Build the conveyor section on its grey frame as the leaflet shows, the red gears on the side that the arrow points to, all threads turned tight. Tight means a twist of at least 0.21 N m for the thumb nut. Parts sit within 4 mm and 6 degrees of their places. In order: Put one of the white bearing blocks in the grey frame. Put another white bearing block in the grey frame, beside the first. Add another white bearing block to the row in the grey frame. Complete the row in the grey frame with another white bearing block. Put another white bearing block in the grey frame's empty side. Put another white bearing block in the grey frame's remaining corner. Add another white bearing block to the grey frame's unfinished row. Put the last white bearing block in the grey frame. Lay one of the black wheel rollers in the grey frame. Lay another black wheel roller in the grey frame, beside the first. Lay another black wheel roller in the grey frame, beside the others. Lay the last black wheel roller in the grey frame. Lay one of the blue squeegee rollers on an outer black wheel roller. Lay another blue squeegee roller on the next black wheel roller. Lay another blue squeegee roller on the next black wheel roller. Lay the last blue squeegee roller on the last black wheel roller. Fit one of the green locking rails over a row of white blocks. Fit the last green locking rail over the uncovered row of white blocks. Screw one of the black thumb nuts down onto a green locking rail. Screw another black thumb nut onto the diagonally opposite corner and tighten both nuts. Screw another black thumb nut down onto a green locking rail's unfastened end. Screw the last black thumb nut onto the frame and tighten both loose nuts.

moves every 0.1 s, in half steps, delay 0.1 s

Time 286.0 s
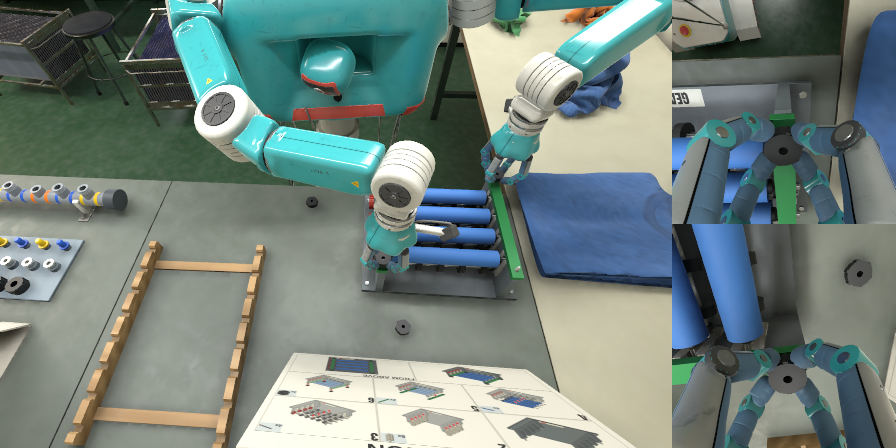C556 R517634323498600500411498455020t500487622i516500621m500520622r482500622e456587360 L581634372500600501579499562019t500516623i519500622m500484622r482500623e637556410

R498500498500610500500t500515491i474506483m498465474r532506477
R498500500500570500500i474506483m498465474r532506477
R498500502500528500500i474507483m498465474r532506477
Ri474507483m498465474r532506477
Ri474507483m498465474r532506477
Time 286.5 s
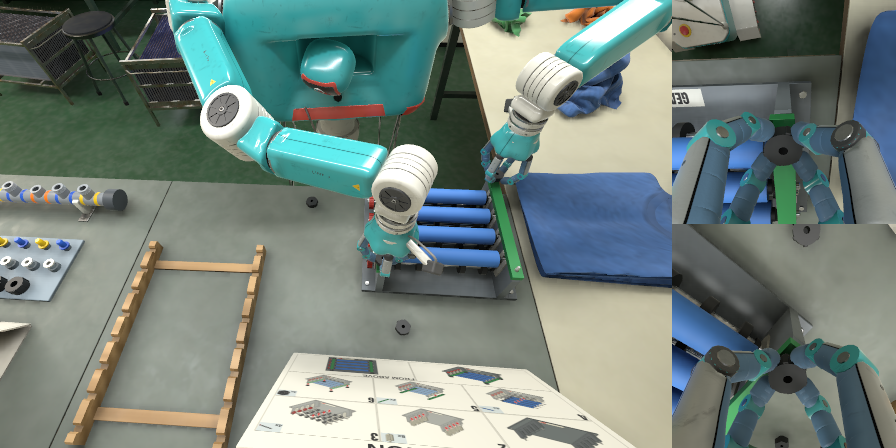C556 R517634322498600502402498518020t500487622i516500621m500520622r482500622e457588360 L581634372500600501578499562019t500516623i519500622m500484622r482500623e637556410

R498500502500500500500t500511494i480502489m499472483r525502485 Lt500482490i474500485m499525485r526500485
R498500502500496500500t500504498i493502497m499489496r509502496 L500496500498494500500t500494497i490500496m500509496r510500496
R496498503500490498500t500499500i501500500m500501500r499500500 L500496500498490500500t500501500i501500500m500499500r499500500
R496498503498488498500t500498500i502500500m500502500r498500500 L500496500500488502500t500502500i502500500m500498500r498500500
R496496501498482498500t500497500i502500500m500503500r497500500 L500498502500480502500t500503500i503500500m500497500r497500500
R496494501500444498500t500497500i503500500m500504500r497500500 L500498502500444500500t500503500i503500500m500496500r496500500
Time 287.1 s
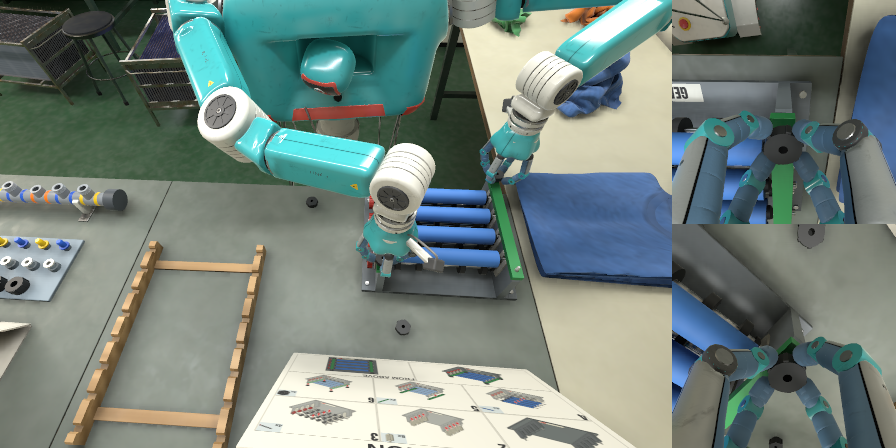C556 R517634323499600501401499512024t500484622i519500622m500522623r480500622e456588360 L581633372500600500575500567023t500518623i521500623m500482623r480500623e637556411

R496494501500404498500t500492500i506500500m500506500r493500500 L500498502502404500500t500507500i506500500m500494500r495500500
R498494502500388498500t500491500i506500501m500504500r495500501 L500498502502386500500i504500500m500494500
R500496502500384500500m500501500r497500501e495486495 L499498504502382500500i502500500e498496498
R500498502500382500500t500497501 L500498502500382502500m500498500
R500496502500382500500t500501500 L500496502500380502500r499500500
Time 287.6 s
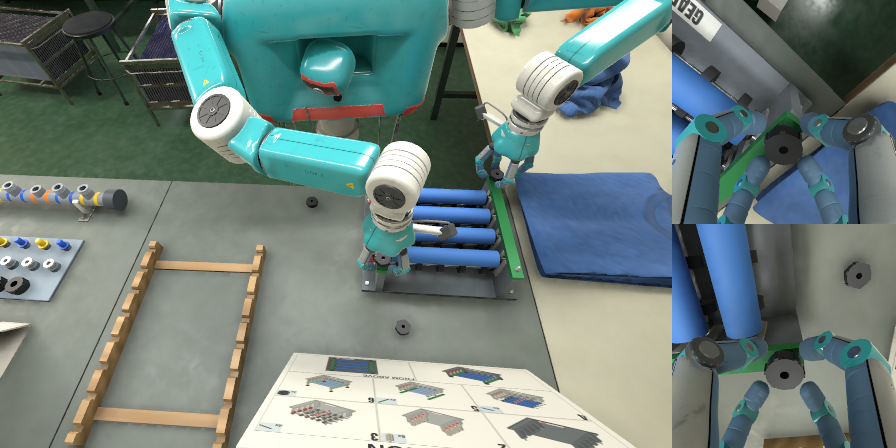C556 R516634323500600500424500435040t500474623i525500623m500527623r474500623e454587359 L581634372500600500501500600037t500526623i526500623m500475623r475500623e637557410

R500496502500384500500 L500498502502382500500
R500496502500382500500t500501500 L500498502502380500500
R500498500502382500500 L500498502502382500500e498496498
R500498500500382500500 L500496502500382500500
R500498502500384500500 L500496502500382502500
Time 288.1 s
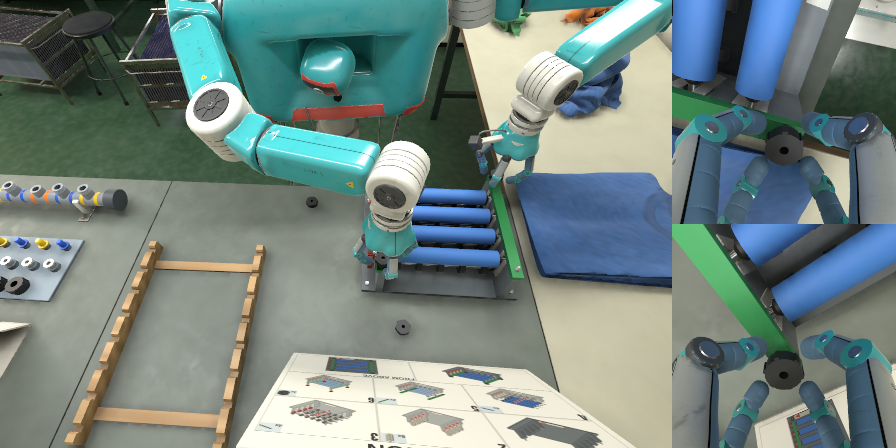C556 R516634323500600501525501403038t500474623i525500623m500526623r474500623e454585358 L581634372500600501410500543038t500526623i526500623m500474623r474500623e637557410

R500496502500384500500e501488496 L500498502500382502500
R502496502500382500500 L500498502502382500500
R500496502500382500500 L500498502502382500500
R498498502500382500500 L500498502502380500500e498496498
R500498502500382500500 L500498502500380500500
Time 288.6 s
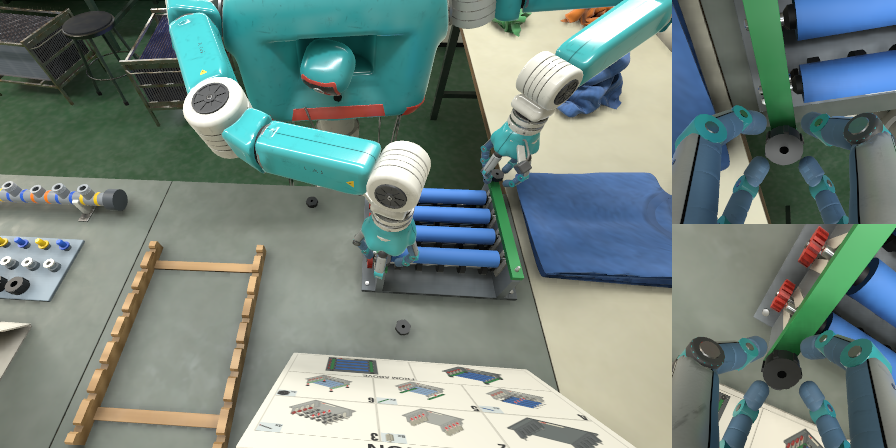C556 R516634323500600500598500479038t500474623i525500623m500526623r474500623e453583358 L581634372500600500421500438038t500526623i526500623m500474623r474500623e638557411

R500496502500384500500 L500496500500382500500
R500496502500384500500 L500498500502382502500
R500498500500382500500 L500498502502380502500e498498500
R500498500500382500500 L500498502500382500500
R500496502500382500500e500488498 L500496502500382500500
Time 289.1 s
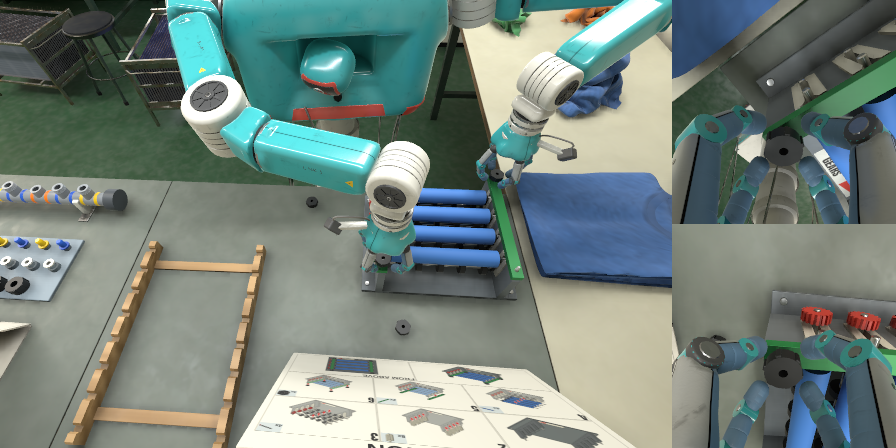C556 R516634323500600501562499578038t500474623i525500623m500526623r474500623e453582358 L581634372499600500522500403038t500526623i526500623m500474623r474500623e637557411

R500496502500384500500 L500496502502382500500
R500496502500382500500 L500498502502380500500
R500498502500382500500 L500498502502382502500e498496500
R500498502500384500500 L500498502502384502500
R500496502500392500500 L500496500500390500500
